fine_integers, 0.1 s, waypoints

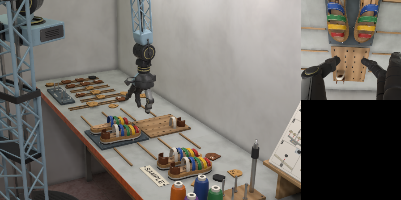R 382 -416 131, 0 1 -100, 42 91 1, 62, tips 0 -44 175, 30 118 162, 0 41 178, -30 125 157. Base. Camera -1354 -1748 1020, 75 56 -36, 60 -80 1
38214,-41559,13076,-6695,-30634,-156,6209,0,-4394,17528,3034,11843,16245,0,4145,17770,-3034,12460,15708,0,0,0

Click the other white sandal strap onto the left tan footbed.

41694,-45720,13222,-6837,-30548,-45,6269,0,-4355,17526,3034,12143,15945,0,4139,17775,-3034,12468,15739,7,-1,0
